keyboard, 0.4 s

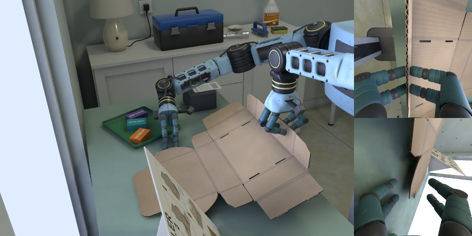R -57 614 1034, 7 39 -92, 3 -92 -39, 60, tips 19 -38 131, 19 38 131, -19 37 131, -19 -38 131. L 247 520 866, 0 100 0, -96 0 -26, 0, tips 19 1 107, 19 -14 106, -19 -15 107, -19 0 106. Base. Camera 661, -3 46 89, 100 6 0

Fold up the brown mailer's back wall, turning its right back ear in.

R> d9 s50 q2 L> f1 s1
